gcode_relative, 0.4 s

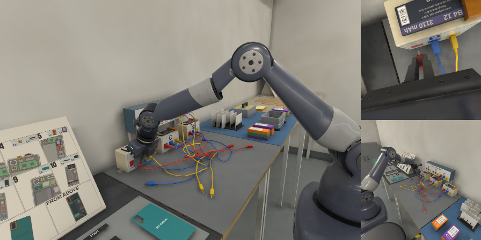R 697 209 42, 42 0 -91, 0 -100 0, 12. Base. Camera 141 654 410, 59 -76 -28, -80 -60 -4

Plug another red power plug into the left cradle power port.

G91 G1 X4.9 Y-0.5 Z0.2 A0.0 B0.0 C0.0 S0.0
